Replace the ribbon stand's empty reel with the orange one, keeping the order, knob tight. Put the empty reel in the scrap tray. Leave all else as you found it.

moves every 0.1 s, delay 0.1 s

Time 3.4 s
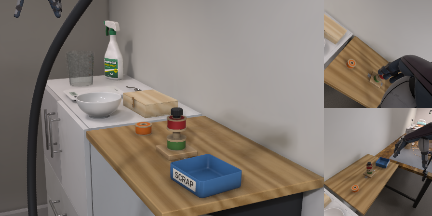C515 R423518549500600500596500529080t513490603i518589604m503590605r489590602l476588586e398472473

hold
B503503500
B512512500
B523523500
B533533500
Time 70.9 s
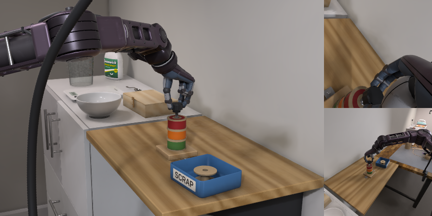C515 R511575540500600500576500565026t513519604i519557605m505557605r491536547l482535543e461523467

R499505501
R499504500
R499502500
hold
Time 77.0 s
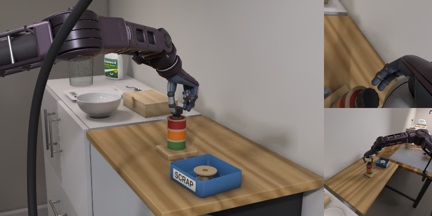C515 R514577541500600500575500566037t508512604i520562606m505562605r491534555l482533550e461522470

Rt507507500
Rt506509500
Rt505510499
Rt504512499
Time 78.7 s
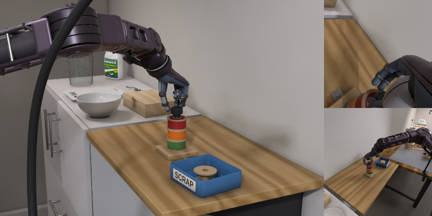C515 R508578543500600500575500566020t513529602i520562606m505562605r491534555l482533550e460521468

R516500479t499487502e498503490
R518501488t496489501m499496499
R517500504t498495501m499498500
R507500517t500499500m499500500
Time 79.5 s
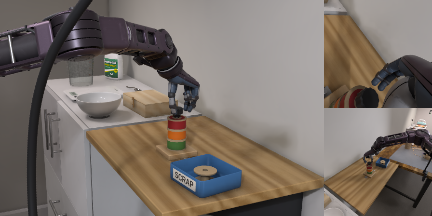C515 R514578541500600500575500566038t508511604i520562606m505562605r491534555l482533550e461522470

R480499498t505509500
R489499486t502505500
R504500482t499501500
R514500482t499499500
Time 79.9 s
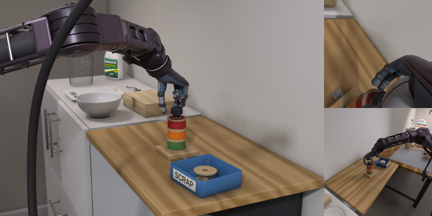C515 R508578542500600500575500566031t514518604i520562606m505563605r491534555l482533550e460521468

R515500481m499495499e498503491
R515500491t499499500e501502501
R516500506m500499500
R507500517
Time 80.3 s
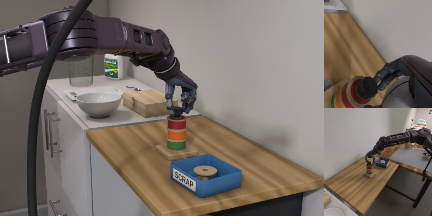C515 R513578536500600500575500566032t513517604i520563606m505562605r491534555l482533550e460522465

R494500518
R486499517t501501500
R484499520t505503500
R482499513t507507500
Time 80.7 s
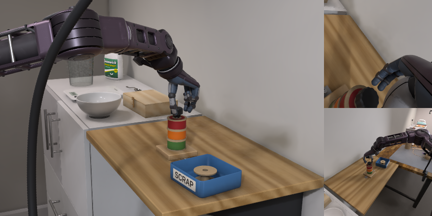C515 R514578541500600500575500566037t507512604i520562606m505562605r491534555l482533550e461522470

R479499499t507509500
R489499486t503506500
R504499482t500501500
R514500481t498499500
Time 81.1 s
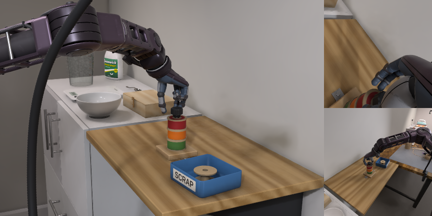C515 R507578542500600500575500566031t515518604i520562606m505562605r491534555l482533550e460520468

R515500480
R515500490m499496499
R516500506m500499500
R507500517e505499519
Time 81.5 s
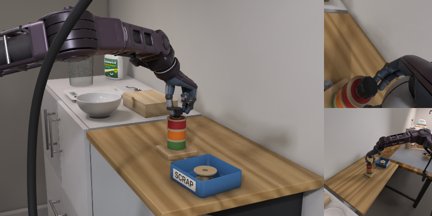C515 R513578536500600500575500566032t513518604i520564606m505562605r491534555l482533550e460522465

R494500519
R486499518
R484499520t505503500
R482499512t507507500
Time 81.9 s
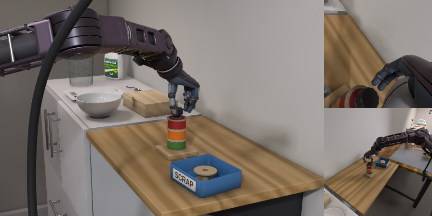C515 R514578541500600500575500566038t507511604i520562606m505562605r491534555l482533550e461521470

R480500498t506509500
R489500486t503505500
R504499482t500501500
R513499482t498499500
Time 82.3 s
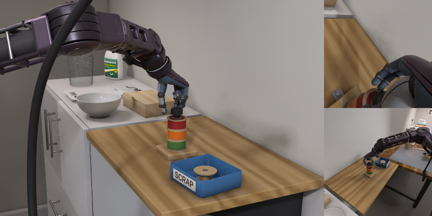C515 R508578542500600500575500566031t514518605i520562606m506562606r491534555l482533550e460520468

R515500480m499496499
R515500490t499499500m499496499
R516500505
R507500517m500499500
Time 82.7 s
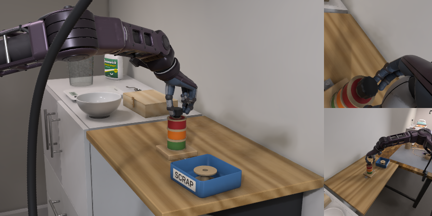C515 R513578536500600500575500566033t513517605i520564606m505562605r491534555l482533550e460522465

R494500518m500501500e502495512
R489499511m500501500e499493504
hold
Rt506505500
